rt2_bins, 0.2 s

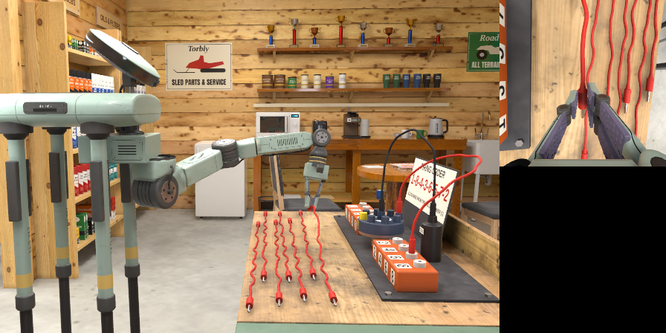R 741 276 82, -16 -22 -96, -98 -4 17, 15. Base. Camera 563 -1468 432, -3 99 -12, 100 3 0

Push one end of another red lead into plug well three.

0 131 126 137 83 120 147 255 128 128 128
